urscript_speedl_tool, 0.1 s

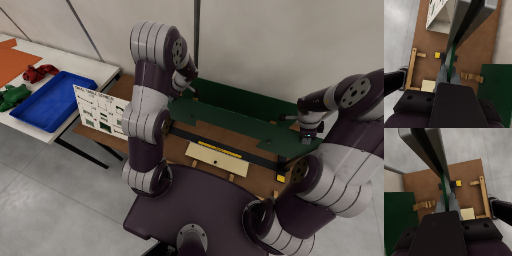R 492 586 280, 43 89 -17, -37 0 -93, 10. L -112 586 517, -43 89 17, 36 0 93, 10. Base. Camera 1689, 0 87 50, 100 0 0

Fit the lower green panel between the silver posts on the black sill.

speedl(in_tool([-0.105, -0.001, 0.203, 0.00, 0.00, 0.00]), a=5) # right
rq_move(255) # right
speedl(in_tool([-0.111, 0.003, 0.199, 0.00, 0.00, 0.00]), a=5) # left
rq_move(254) # left
set_base([0.000, 0.000, 0.00])
